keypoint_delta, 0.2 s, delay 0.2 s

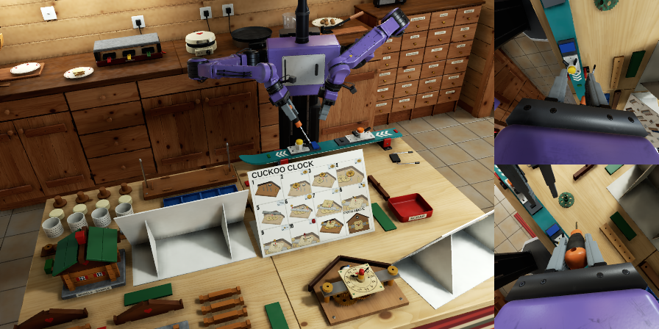R 139 822 1533, 52 82 -24, -27 -11 -96, 32. L 265 837 1551, -25 97 4, -14 0 -99, 35. Base. Camera 1078, -4 57 82, 100 6 0

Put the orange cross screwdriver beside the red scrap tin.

R528538482529471523563476583 L480491494506500490493500491 B500500500
